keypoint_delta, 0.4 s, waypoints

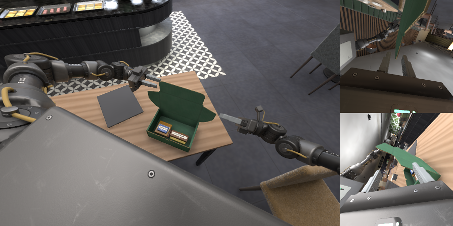R 249 526 309, -92 0 39, 23 81 54, 85. L -62 451 448, 92 0 -39, 39 2 92, 30. Base. Head 26 58. Camera 748, 0 85 53, 100 0 0

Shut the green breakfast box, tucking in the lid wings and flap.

R500500500501500501500501498 L519499492499501495502502504 B500500499
